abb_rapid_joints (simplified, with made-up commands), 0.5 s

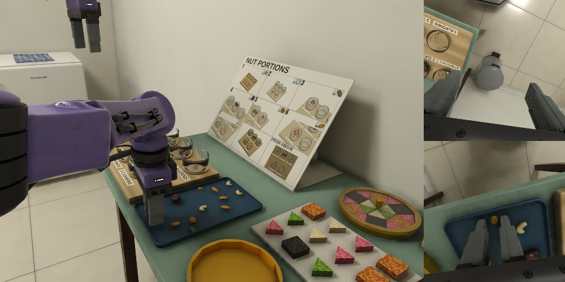R joints 130 81 36 123 61 90 -150, 401 -344 26, 0 0 -100, 29 96 0, 20. L joints 154 13 38 88 3 -96 65, 492 109 303, 0 0 -100, 0 100 0, 94. Torso joints 682. Base. Camera 138 -781 413, 63 66 -41, 73 -68 3
T_ROB_R: MoveAbsJ [130.4,80.7,36.3,123.3,61.1,89.7,-149.9], v10, fine, tool0;
T_ROB_R: g_MoveTo 19.6;
T_ROB_L: MoveAbsJ [154.5,13.5,37.6,87.6,3.0,-95.5,65.2], v10, fine, tool0;
T_ROB_L: g_MoveTo 94.0;
Set_torso [681.7];
Set_base [0.0,0.0,0.0];

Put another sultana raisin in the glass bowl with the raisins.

T_ROB_R: MoveAbsJ [129.2,80.4,35.8,123.0,61.1,87.5,-148.8], v20, fine, tool0;
Set_base [0.0,0.1,0.0];
